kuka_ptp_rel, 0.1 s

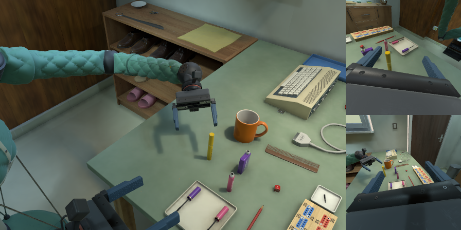R joints 26 41 3 135 -118 59 -4, 681 -274 291, 80 60 -7, 60 -77 21, 110. L joints 56 47 -50 104 -57 52 -59, 786 104 136, 7 -96 -27, -99 -4 -12, 110. Torso joints 510. Camera 723 -579 759, -1 76 -65, 100 1 -1

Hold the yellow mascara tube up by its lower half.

R: PTP_REL {A1 -0.11, A2 -0.02, A3 0.02, A4 0.02, A5 -0.02, A6 -0.06, A7 -0.05}
L: PTP_REL {A1 0.96, A2 0.52, A3 -2.73, A4 -1.27, A5 2.06, A6 -1.16, A7 -1.34}
